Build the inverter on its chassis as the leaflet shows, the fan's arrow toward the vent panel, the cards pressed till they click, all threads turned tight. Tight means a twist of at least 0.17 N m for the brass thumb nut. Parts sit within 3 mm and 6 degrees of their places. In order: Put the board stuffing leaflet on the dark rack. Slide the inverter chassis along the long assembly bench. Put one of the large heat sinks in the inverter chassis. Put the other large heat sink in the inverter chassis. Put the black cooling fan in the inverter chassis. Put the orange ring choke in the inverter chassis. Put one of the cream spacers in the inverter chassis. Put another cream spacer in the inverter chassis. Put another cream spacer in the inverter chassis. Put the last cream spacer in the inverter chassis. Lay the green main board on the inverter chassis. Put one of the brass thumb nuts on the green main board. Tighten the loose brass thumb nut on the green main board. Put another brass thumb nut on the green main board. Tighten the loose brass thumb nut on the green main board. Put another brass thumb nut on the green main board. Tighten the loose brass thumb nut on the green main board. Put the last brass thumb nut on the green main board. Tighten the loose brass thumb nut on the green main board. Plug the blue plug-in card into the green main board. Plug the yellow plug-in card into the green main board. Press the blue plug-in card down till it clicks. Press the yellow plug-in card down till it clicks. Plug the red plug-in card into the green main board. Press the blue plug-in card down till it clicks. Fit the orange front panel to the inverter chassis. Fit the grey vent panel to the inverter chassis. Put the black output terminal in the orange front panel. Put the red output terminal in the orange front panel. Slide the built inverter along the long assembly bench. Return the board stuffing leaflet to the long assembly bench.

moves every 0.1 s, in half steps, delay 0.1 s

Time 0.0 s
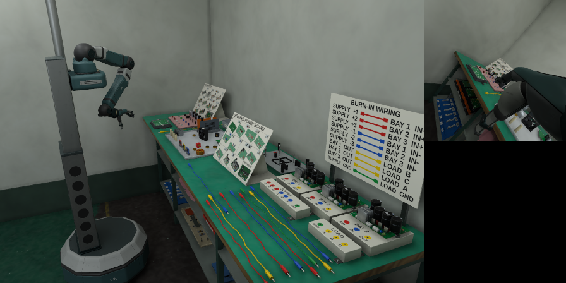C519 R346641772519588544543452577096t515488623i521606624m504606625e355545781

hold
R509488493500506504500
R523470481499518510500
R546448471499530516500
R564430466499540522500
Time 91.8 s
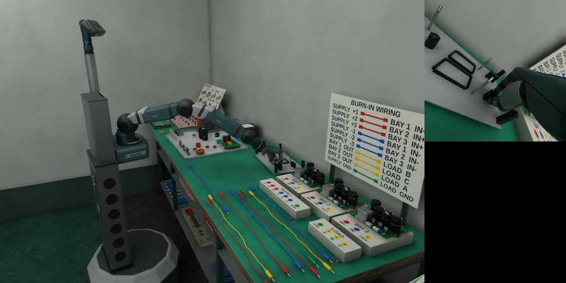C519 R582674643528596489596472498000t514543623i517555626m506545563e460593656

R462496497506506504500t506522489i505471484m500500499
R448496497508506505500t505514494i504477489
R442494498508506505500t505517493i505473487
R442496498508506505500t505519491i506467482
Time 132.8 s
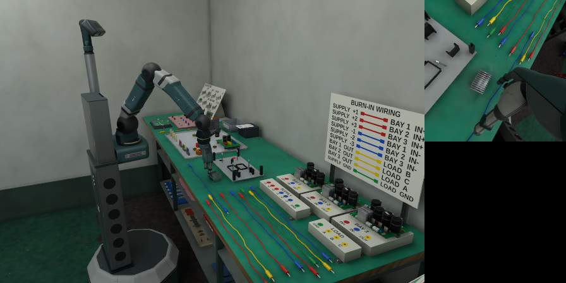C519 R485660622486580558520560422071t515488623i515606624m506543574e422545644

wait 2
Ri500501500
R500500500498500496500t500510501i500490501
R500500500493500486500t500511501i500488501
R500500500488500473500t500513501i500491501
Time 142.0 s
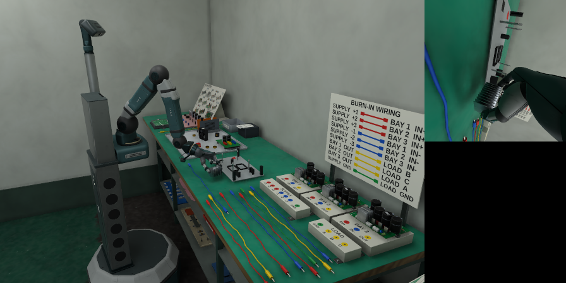C519 R496667622542555428586500551035t515512624i514580625m507545563e430549650

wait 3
R500508500
R498518500
R498524500
R498524500
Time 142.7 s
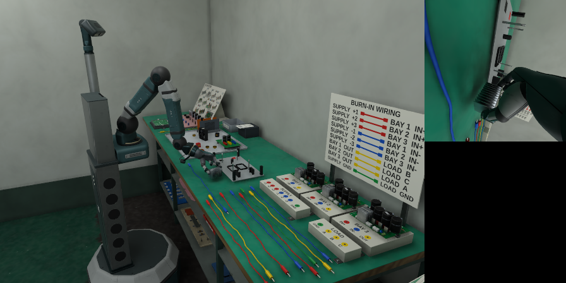C519 R496670622542555428586500551035t515512624i514580625m507545563e432551649

R500520502
R500512500
R500506500
hold
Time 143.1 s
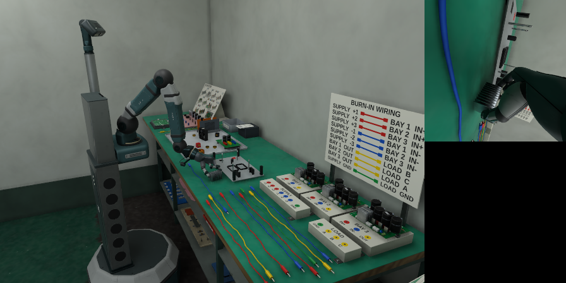C519 R496673622542555428586500551035t515512624i514580625m507545563e435554648

hold
Rt501523496i503477496
Rt500508499i501492499
Rt500499500i500501500
Rt500497500i499503500
Rt500495500i499505500
Rt500490500i500510500m500499505
Rt501492500i501508500m500500506
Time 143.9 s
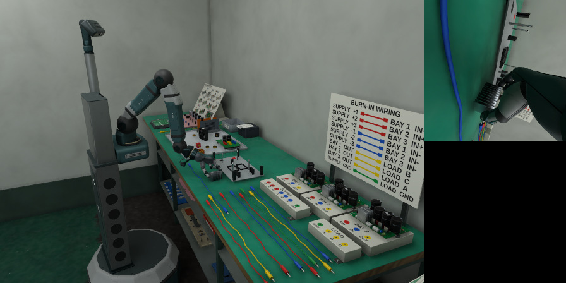C519 R496673622542555428586500551040t514509624i514584625m507545563e435554648

Rt501496500i501504500m500500506
Rm499500506
Rt500501500m499499505
hold
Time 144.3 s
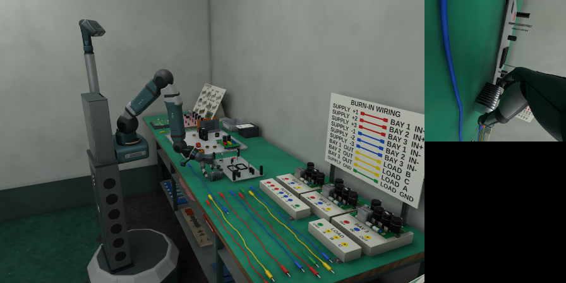C519 R496673622542555428586500551050t515502624i515591625m506544571e435554648

Rt500501500m500500502
hold
R500496500
R500482500
R500464500
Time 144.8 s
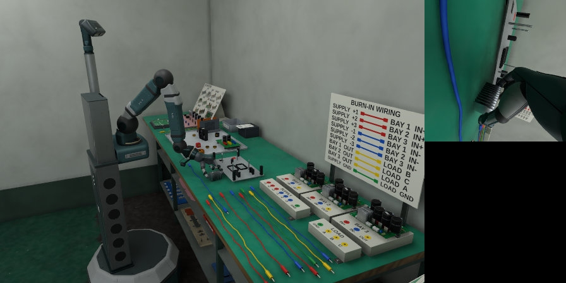C519 R496673622542555428586500551050t515503624i515591625m506543574e435554648

R500452500
R500450500
R500460500
R500474500
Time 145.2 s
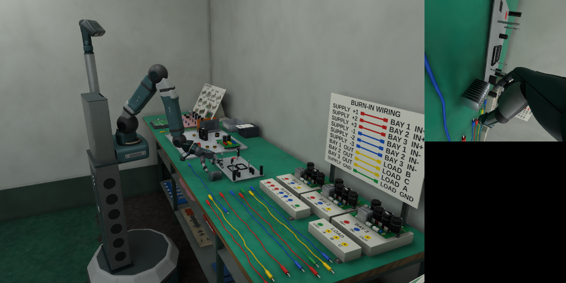C519 R496664622542555428586500551049t515503624i515591625m506544574e427547651

R500488500
hold
hold
Rt509507500i506493500m500491500
Rt521522499i506478500
